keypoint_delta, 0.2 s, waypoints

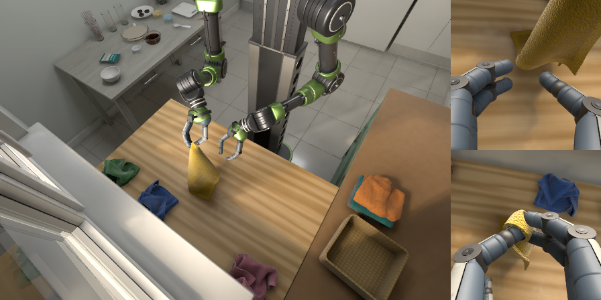R -180 755 501, -32 71 -63, -93 -11 35, 0, tips 0 -6 142, 12 6 144, -12 6 144. L -59 888 529, -51 66 -56, -77 -6 64, 29, tips 0 24 145, 12 -23 146, -12 -22 147. Base. Camera 1833, -6 85 53, 100 7 0

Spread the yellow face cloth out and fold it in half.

Rt500512493i500488495m500489495 L475510514495497504501497497t500500500i500499500m500500500 B500500500
